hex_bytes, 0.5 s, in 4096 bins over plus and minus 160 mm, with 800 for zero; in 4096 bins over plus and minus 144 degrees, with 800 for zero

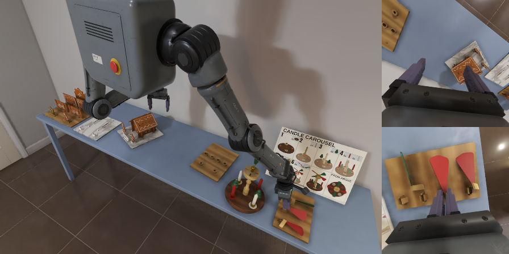R 504 908 607, 28 94 -19, -51 -2 -86, 10. L -164 659 1076, 0 100 0, -99 0 17, 94. Base. Camera 1755, 2 59 80, 100 -4 0

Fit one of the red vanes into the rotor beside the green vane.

8617FA6FC800800800FFF800800800800800800000800800800
